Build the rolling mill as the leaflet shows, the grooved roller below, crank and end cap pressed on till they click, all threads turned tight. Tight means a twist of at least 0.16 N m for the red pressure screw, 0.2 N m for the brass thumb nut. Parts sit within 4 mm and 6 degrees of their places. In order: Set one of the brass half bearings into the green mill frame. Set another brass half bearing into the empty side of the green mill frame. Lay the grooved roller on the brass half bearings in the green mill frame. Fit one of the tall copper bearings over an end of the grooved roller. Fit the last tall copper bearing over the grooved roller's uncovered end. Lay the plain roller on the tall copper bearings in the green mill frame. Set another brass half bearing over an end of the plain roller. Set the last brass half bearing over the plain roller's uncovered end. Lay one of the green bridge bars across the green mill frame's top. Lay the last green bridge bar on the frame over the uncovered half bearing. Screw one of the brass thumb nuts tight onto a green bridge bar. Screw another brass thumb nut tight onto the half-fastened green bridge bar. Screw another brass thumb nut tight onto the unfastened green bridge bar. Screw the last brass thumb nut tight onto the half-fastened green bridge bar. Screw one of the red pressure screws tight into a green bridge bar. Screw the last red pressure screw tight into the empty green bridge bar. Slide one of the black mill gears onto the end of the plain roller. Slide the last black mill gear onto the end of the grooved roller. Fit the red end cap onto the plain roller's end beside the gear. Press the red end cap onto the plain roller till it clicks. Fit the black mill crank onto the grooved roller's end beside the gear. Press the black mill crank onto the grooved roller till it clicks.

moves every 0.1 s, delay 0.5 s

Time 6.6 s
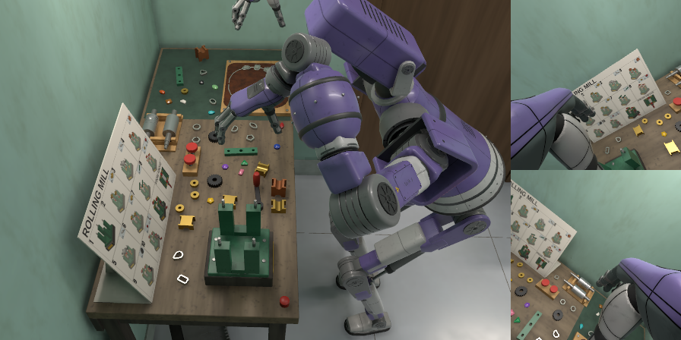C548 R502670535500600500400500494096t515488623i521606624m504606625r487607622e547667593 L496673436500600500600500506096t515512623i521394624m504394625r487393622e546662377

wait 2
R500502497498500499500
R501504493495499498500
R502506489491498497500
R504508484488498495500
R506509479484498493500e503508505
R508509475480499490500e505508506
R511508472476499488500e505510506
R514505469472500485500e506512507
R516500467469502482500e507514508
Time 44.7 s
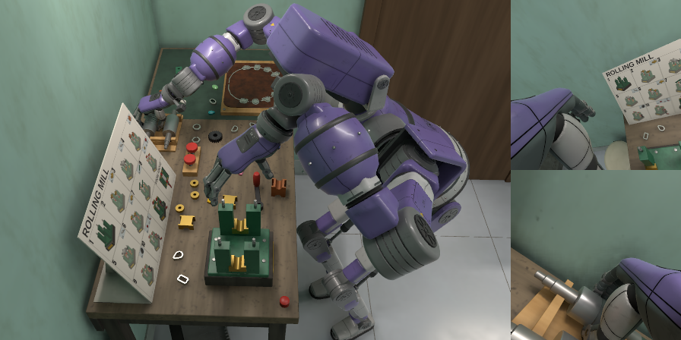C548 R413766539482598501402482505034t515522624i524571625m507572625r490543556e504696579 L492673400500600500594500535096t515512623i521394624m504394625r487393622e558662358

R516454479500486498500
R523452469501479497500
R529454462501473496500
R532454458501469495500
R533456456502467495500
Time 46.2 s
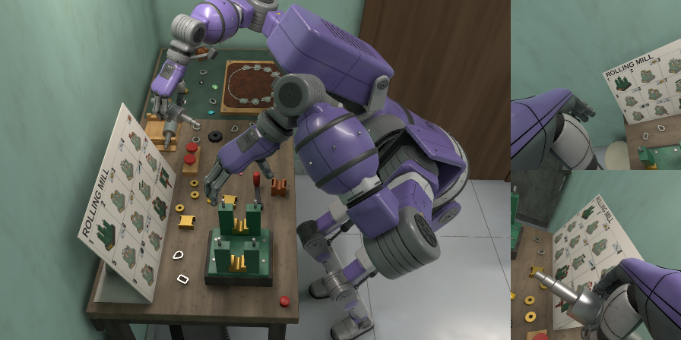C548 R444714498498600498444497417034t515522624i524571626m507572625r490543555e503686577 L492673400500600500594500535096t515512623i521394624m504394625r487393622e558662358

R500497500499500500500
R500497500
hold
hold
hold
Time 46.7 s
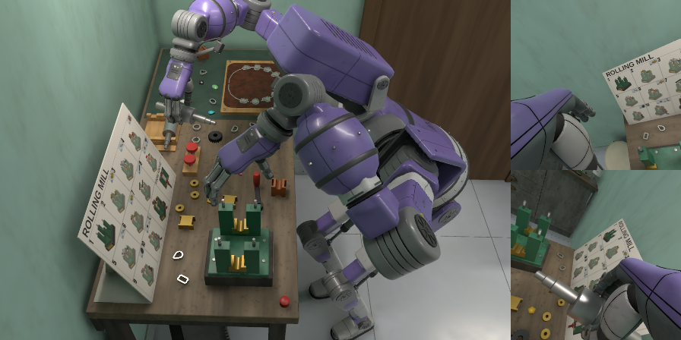C548 R451707489500600501458500409034t515522624i524571626m507572625r490543555e497681571 L492673400500600500594500535096t515512623i521394624m504394625r487393622e558662358

R501498500
hold
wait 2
B500500501
B501499509
B504497524
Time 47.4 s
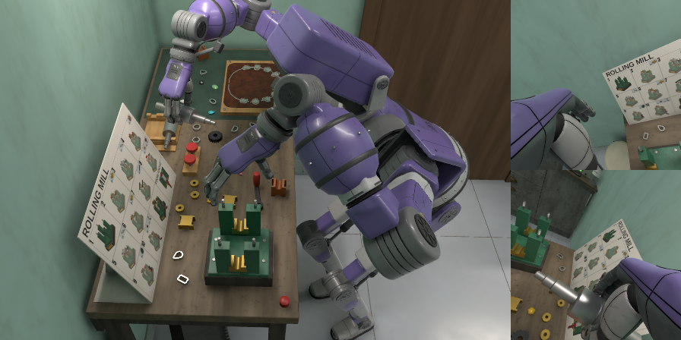C548 R451708489500600500458500409034t515522624i524571626m507572625r490543555e497681572 L492673400500600500594500535096t515512623i521394624m504394625r487393622e558662358

B507495542
B510494557
B512493567
B513493569
B513493568
B511494564
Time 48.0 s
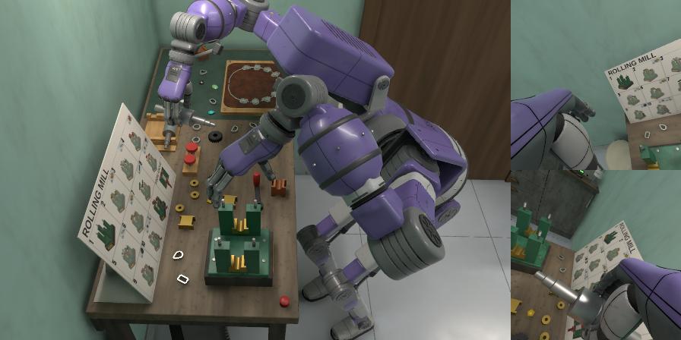C548 R451708485500600500460500408034t515522624i524571626m507572625r490543555e494681569 L494673398500600500593500537096t515512623i521394624m504394625r487393622e560662357

B509495554
R501497500 B507496539
B504497522
hold
hold
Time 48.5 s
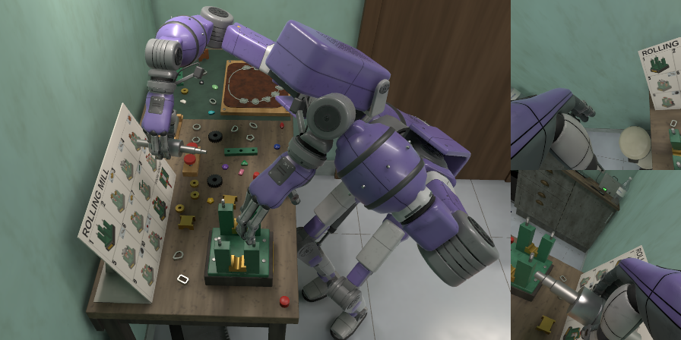C548 R445708455500600500483500402034t515522624i524571626m507572625r490543555e468681546 L507673379500600500582500558096t515512623i521394624m504394625r487393622e582662355

hold
hold
hold
hold
hold
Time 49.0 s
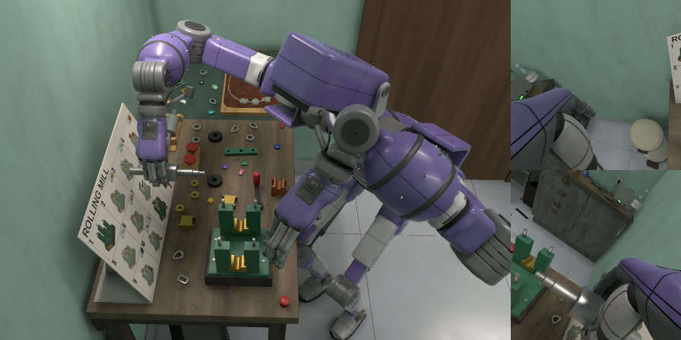C548 R445708438500600500495500400034t515522624i524571626m507572625r490543555e457681532 L516673371500600500574500567096t515512623i521394624m504394625r487393622e593662356

R512496494500493500500
R525497487500484500500
R536498481500475500500
R541500480500468500500t504533489m499484494
R542501480499463500500e490497469
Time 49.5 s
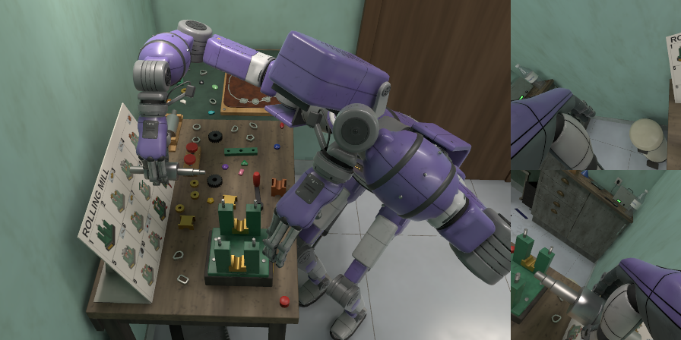C548 R445708438500600500495500400034t515522624i524571626m507572625r490543555e457681532 L516673371500600500574500567096t515512623i521394624m504394625r487393622e593662356

R540503481499461500500e491496467
R538506482500461499500e491499462
R537509483500460499500e492501456
R535513484500460499500e494504454
R534517484500461500500e496508452
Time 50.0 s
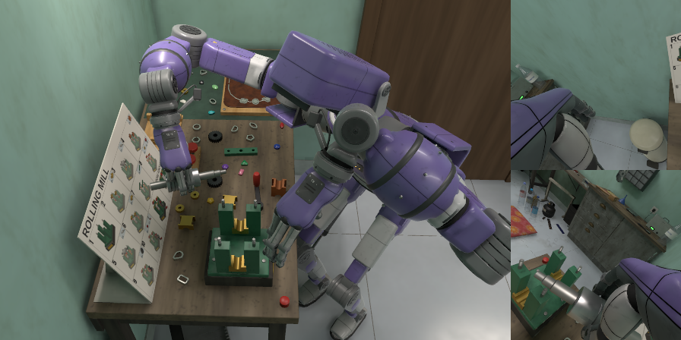C548 R458708432500600500527500404034t515522624i524571626m507572625r490543555e454680525 L516673371500600500574500567096t515512623i521394624m504394625r487393622e593662356

R531526486500462500500e498513452
R526533488500466500500e501516456
R516541493500475500500e501520471
R507544497500484500500e501520482
R501540500500493500500e500519494
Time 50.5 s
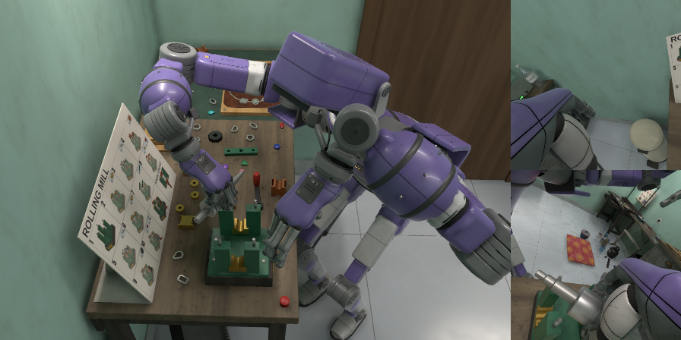C548 R479715421501600499587499451034t516522624i524571626m506572625r490543555e450680505 L516673371500600500574500567096t515512623i521394624m504394625r487393622e593662356

R501532500e500516497
R501516500499500500500e500508500
Re500501500
hold
hold
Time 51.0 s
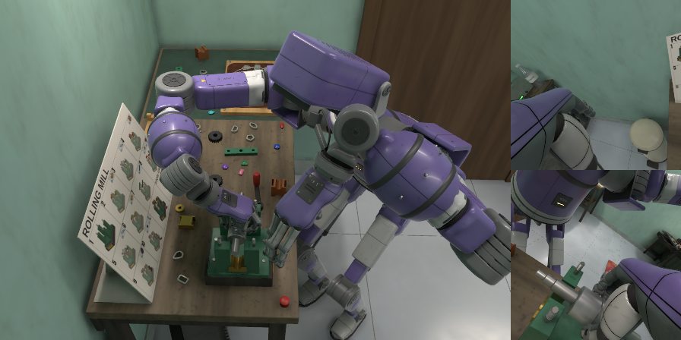C548 R489736417501600500600499496034t516522624i523572626m506572625r490543555e450690486 L516673371500600500574500567096t515512623i521394624m504394625r487393622e593662356

hold
hold
R500496500
hold
hold
Rt502532489i499483495
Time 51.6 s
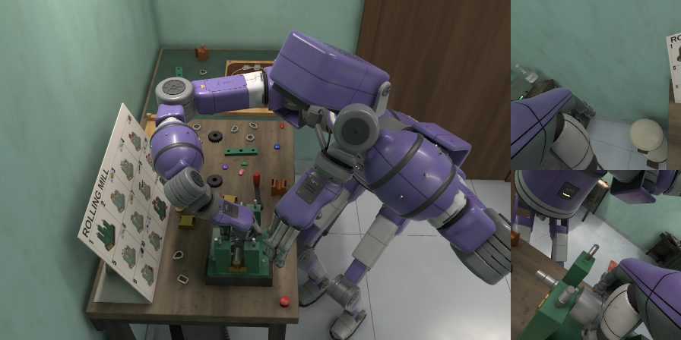C548 R489743417501600500600499497034t516522624i523572626m506572625r490543555e449694485 L516673371500600500574500567096t515512623i521394624m504394625r487393622e593662356

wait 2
R500497501
R500499502500499500500
R500502502
R500503502499499500500
R500503501
R500502500
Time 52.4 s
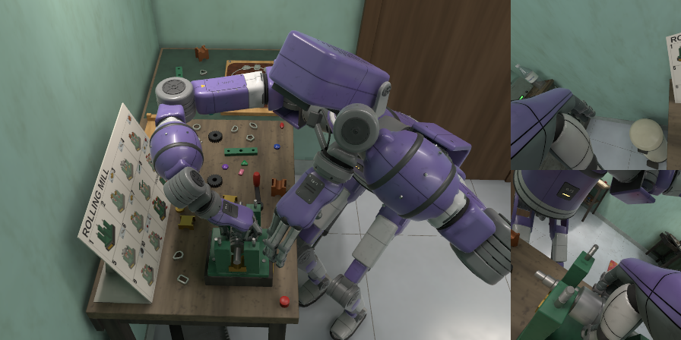C548 R489742417501600500600499496034t515522624i525571625m506572625r490543555e449694485 L516673371500600500574500567096t515512623i521394624m504394625r487393622e593662356

R500503500
R500503500
R500503500
R500502500
R501502500
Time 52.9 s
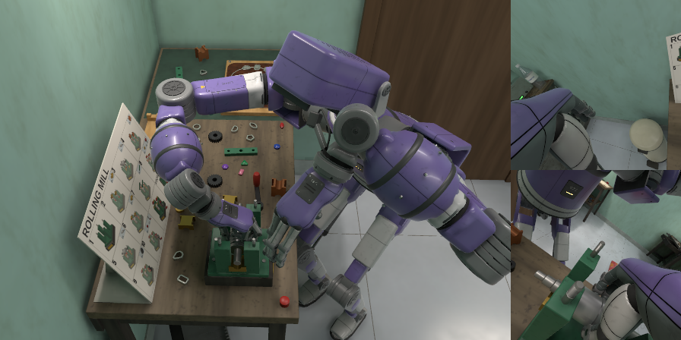C548 R489745417502600499600498498034t515522624i525571625m506572625r490543555e449696486 L516673371500600500574500567096t515512623i521394624m504394625r487393622e593662356

R501503501
R500503501
R500503500
R500503500
R500497500
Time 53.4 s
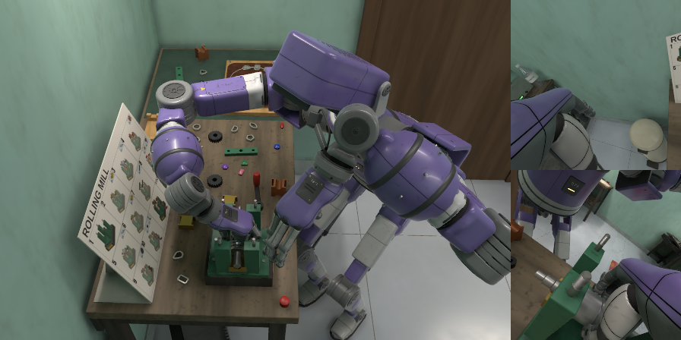C548 R489748417501600499600499498034t515522624i525571625m506572625r490543555e449697486 L516673371500600500574500567096t515512623i521394624m504394625r487393622e593662356

hold
hold
hold
hold
hold
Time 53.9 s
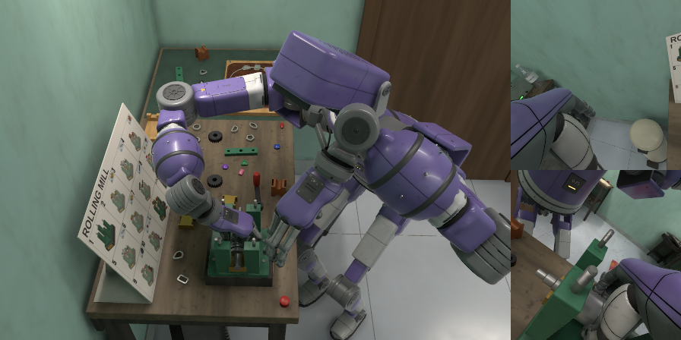C548 R489750417501600499600499498033t515523624i525571625m506571625r490543555e449698486 L516673371500600500574500567096t515512623i521394624m504394625r487393622e593662356

R500500500t503529491i498486496m499485495
Rt501514497i499493499m500493498
Rt500499500i500501500m500501500
Rt500499500
Rt500499500i500501500m500501500
Rt500499500i500502500m500502500
Rt500497500i500503500m500503500
Rt500492500i500508500m500507500r500498505
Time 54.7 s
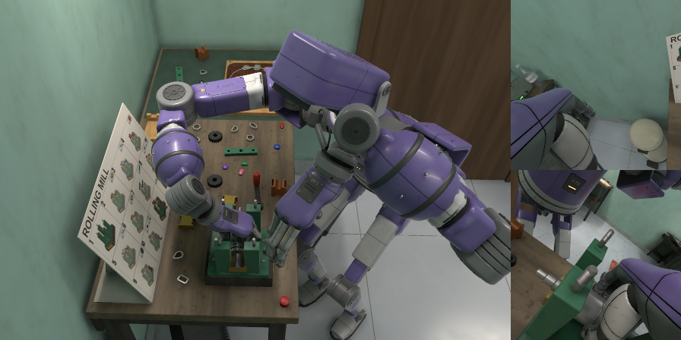C548 R489750417501600499600499498035t515522624i524572625m506572626r490543555e449698486 L516673371500600500574500567096t515512623i521394624m504394625r487393622e593662356

Rt500493500i499506500m500505500r500499506
Rt500496500i499503500r500500507
Rr500499506
R500491500t500501500i500499500
R500478500
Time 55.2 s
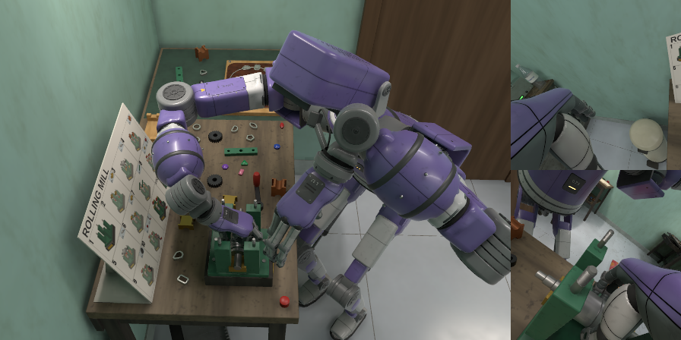C548 R489749417501600499600499498043t515518624i525576626m507576626r490543555e449698486 L516673371500600500574500567096t515512623i521394624m504394625r487393622e593662356

R500465500r500500501
R500457500e500479500
R500450500e501474498
R500445500e502473497
R501450500e503476496
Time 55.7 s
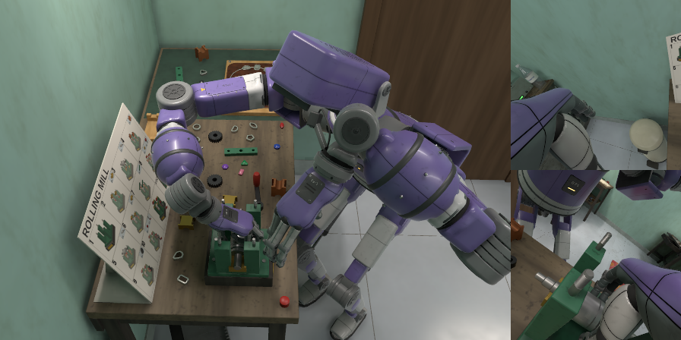C548 R489747417501600499600499498052t515513624i524580626m507580626r490540565e449698486 L516673371500600500574500567096t515512623i521394624m504394625r487393622e593662356

R501460500
R500475500
R499490500
hold
hold
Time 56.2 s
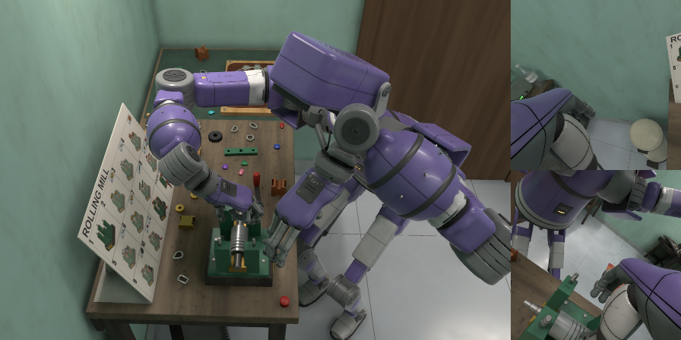C548 R489722417501600498600499498051t515514624i524580626m507580626r490540566e450687486 L516673371500600500574500567096t515512623i521394624m504394625r487393622e593662356

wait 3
R500501500
hold
R500501500
hold
hold
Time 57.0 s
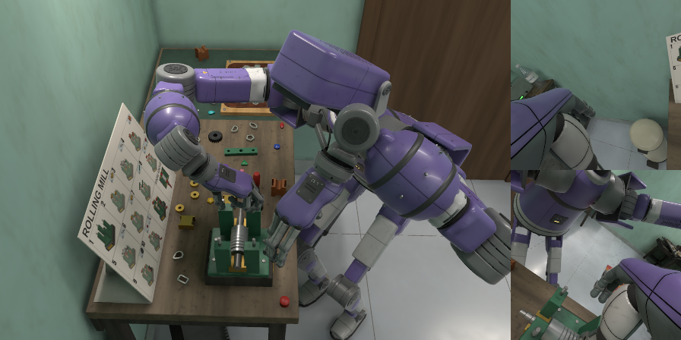C548 R489714417501600499600499498051t515514624i524580626m507580626r490540566e451682484 L516673371500600500574500567096t515512623i521394624m504394625r487393622e593661356

B498500498
B491500489
B479500473
B465500455
B454501441
B447502432
B446502430
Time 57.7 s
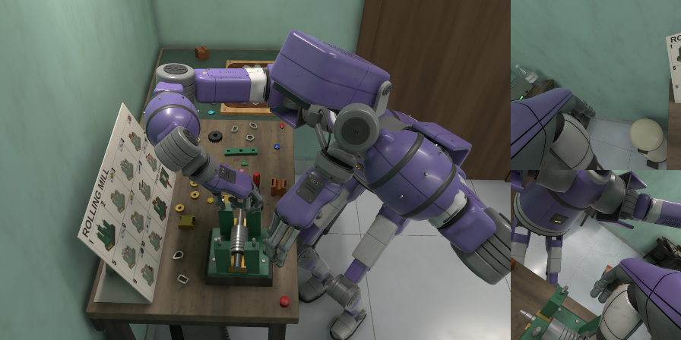C548 R489714418501600499600498498051t515514624i524580626m507580626r490540566e451682485 L516673371500600500574500567096t515512623i521394624m504394625r487393622e593661356

B447502431
B451502436
B460501449
B471501462
B485500480
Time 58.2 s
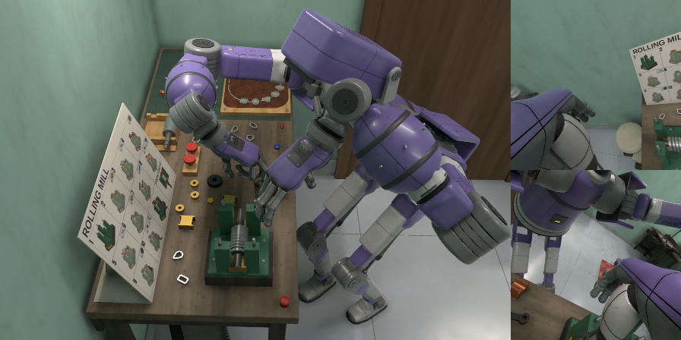C548 R494714445501600498598498481051t515514624i524580626m507580626r490540566e468682517 L514673395500600500584500554096t515512623i521394624m504394625r487393622e587661367

hold
hold
hold
hold
hold
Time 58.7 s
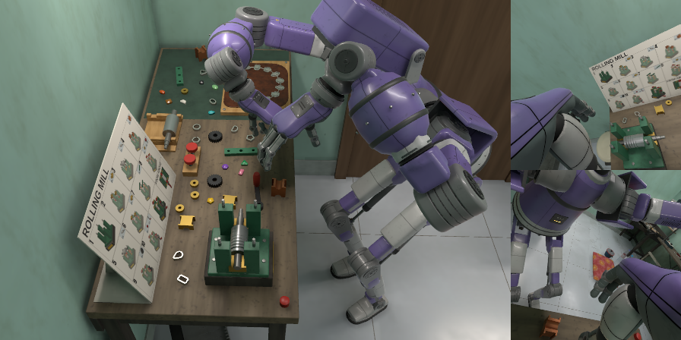C548 R508714476501600498592499461051t515514624i524580626m507580626r490540566e497682552 L517673423500600500594500535096t515512623i521394624m504394625r487393622e582661381

hold
hold
hold
hold
Rt500499500i500502500
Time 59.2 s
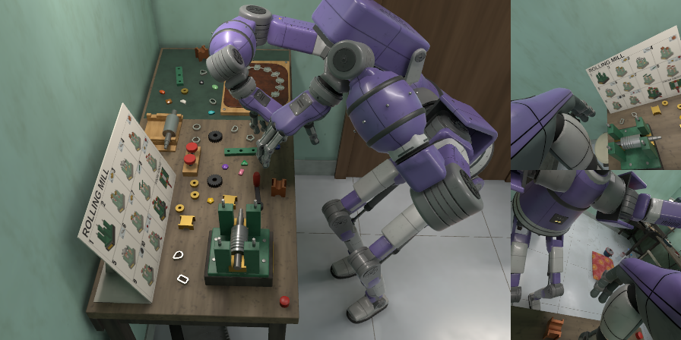C548 R508714477501600498592499460051t515514624i524580626m507580626r490540566e498682553 L516673424500600500594500534096t515512623i521394624m504394625r487393622e582661381

Rt500493501i499508501m499504500r500499506
Rt500484501i498517501m499513501r499502529
Rt500478499i498521499m498521500r497531552
Rt500482498i498514498m498521499r497559547
Ri499508498r499557524
Rt500496499r500537503
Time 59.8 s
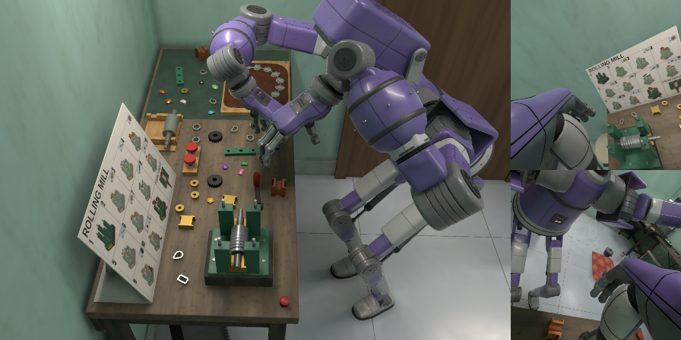C548 R508714477501600498592499460051t515514624i524580626m507580626r490540566e498682554 L516673424500600500594500534096t515512623i521394624m504394625r487393622e582661381

Rr500516498
Ri500498501m500499500r500505499
R497502508500503500500t500505501i500492501m500494500r500493500
R492504520500508500500t500511501i500488501m500488500r500488500
R486507536500515500500t500512501i500491500m500488500r500489500
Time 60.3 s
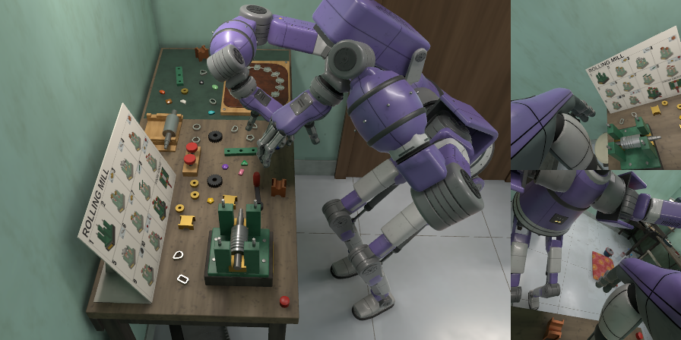C548 R508714477501600498592499460096t515489623i521605625m504606625r488596623e498682554 L516673424500600500594500534096t515512623i521394624m504394625r487393622e582661381

R481509549500522500500t500513500i500495498m500488500r500489500e519507557
R478512558500528500500t500512500i500493499m500488500r500488500e530508567
R477513562500533500500t500512500i500489500m500488500r500489500e539509568
R477513563500536500500t500512500i500488500m500488500r500490500e545510564
R476512564500539500500t500504500i500494500m500495500r500495500
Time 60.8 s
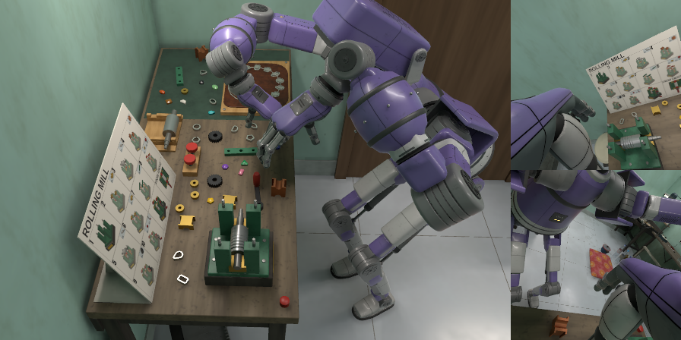C548 R506715482501600498589499454084t515496624i521594627m504597625r487596622e499683558 L516673424500600500594500534096t515512623i521394624m504394625r487393622e582661381

R477513562501541499500t500503500i500495500m500496500r500497500
R478513560501542499500t500498500i500499500m500499500
R478512558501542500500t500508499i500495499m500497499r500499500
R479512557500542501500t500502500i500498500m500499500
R480512555500541500500t500507500i500496500m500498500
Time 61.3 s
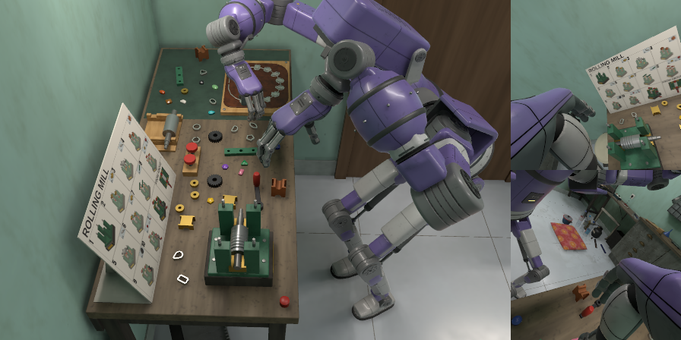C548 R495721513499600498551498414050t515514624i521580625m504579625r488579622e515688590 L516673424500600500594500534096t515512623i521394624m504394625r487393622e582662381

R480512553500540500500t500499500i500501500m500501500
R479512553501542500500i500501500e533505511
R480512553501542500500m500501500e528505508
R481512552501541500500e522502505
R480512552500541500500e518500504
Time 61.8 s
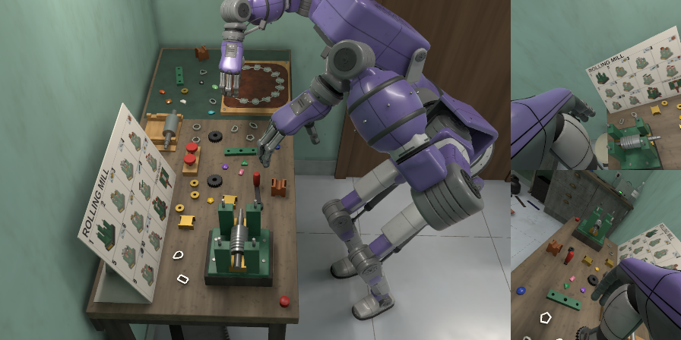C548 R483728543499600498478498403042t515518624i521576625m504576625r488577622e542693610 L516673424500600500594500534096t515512623i521394624m504394625r487393622e582661381

R479513554500542500500e511499502
R479513554501542500500e505499501
R478514555501541500500e498499500
R478515557501542500500
R477515557500541500500
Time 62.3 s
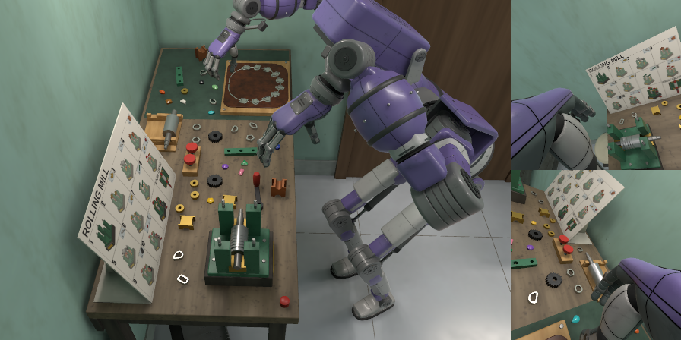C548 R473734571500600500417499444044t515518624i521576625m504577625r488577622e559694615 L517673424500600500594500534096t515512623i521394624m504394625r487393622e582661381

R476517559501541500500
R476518560501540500500
R476518559501537500500
R476520559501534500500
R477521556501530500500
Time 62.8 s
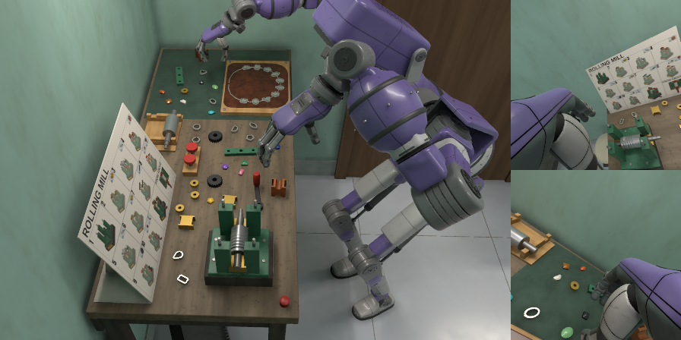C548 R463741600500600499401500515044t515518624i521576625m504577625r488577622e561694616 L517673424500600500594500534096t515512623i521394624m504394625r487393622e582661381

R481522547501524500500
R486521534501517500500
R491516520501511500500
hold
hold
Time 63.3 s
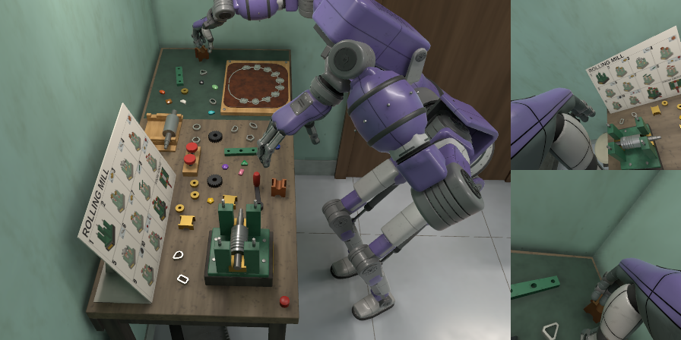C548 R452749629500600499428500570044t515518624i521576625m504577625r488577622e545694611 L517673424500600500594500534096t515512623i521394624m504394625r487393622e582661381

hold
hold
hold
hold
R498501499
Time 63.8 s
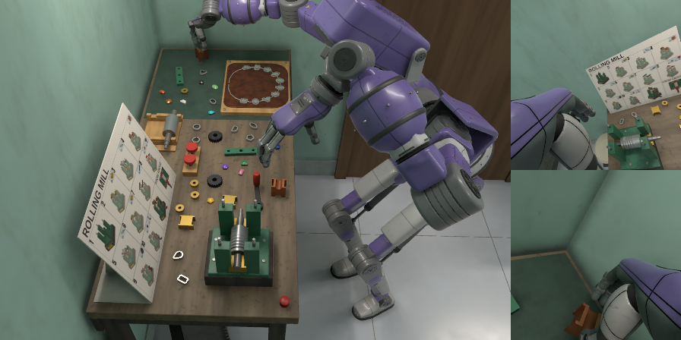C548 R446758645500600500451500587044t515518624i521576625m504577625r488577622e531698604 L516673424500600500594500534096t515512623i521394624m504394625r487393622e582661381

hold
hold
hold
hold
R500502500
R500504500500500499500
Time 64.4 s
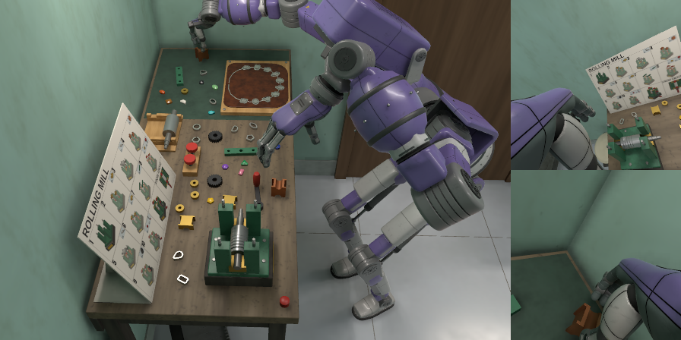C548 R446758645500600500451500587044t515518624i521576625m504577625r488577622e530698603 L517673424500600500594500534096t515512623i521394624m504394625r487393622e582661381

R500506500
R500506500
R501506501
R501506500
R500506500
R500506500
R500506500
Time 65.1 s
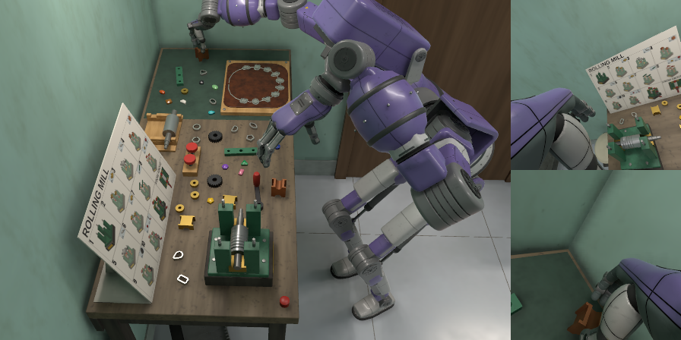C548 R445759645501600500451500587044t515518624i521576625m504577625r488577622e529698603 L516673424500600500594500534096t515512623i521394624m504394625r487393622e582661381

R500506500
R500504500
hold
hold
R500500500t500504500i500496500m500496500r500496500
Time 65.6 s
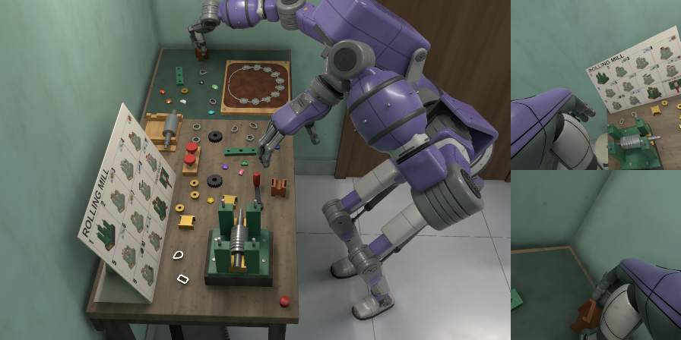C548 R446763645501600500451500587044t515518624i521576625m504577625r488577622e529699602 L516673424500600500594500534096t515512623i521394624m504394625r487393622e582661381

Rt500509500i500491500m500491500r500490500
hold
Rt501508499i500496499m500499499r500495500
Rt501517496i500492498m500497499r500497499
Rt502527491i499486496m500494498r500495499
